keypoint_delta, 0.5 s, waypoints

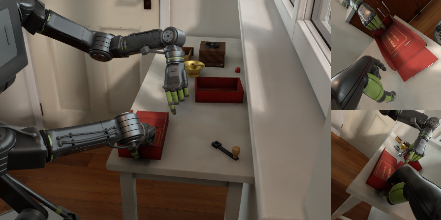R -81 642 870, 4 98 19, 14 -20 97, 0, tips 16 39 123, 16 55 124, 7 46 62, -10 43 56, -22 42 51. L 34 613 1106, 17 98 7, 12 -9 99, 43, tips 15 -7 124, 15 -86 125, 6 -43 73, -10 -41 65, -21 -39 59. Base. Camera 663, 0 50 87, 100 0 0

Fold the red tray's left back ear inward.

R499510500497500499497500499t501513495i502487495m500499501r500500501l501499501 L466509487500500504499501496t497503499i500497499m500500500r500500501l500500501 B500500500
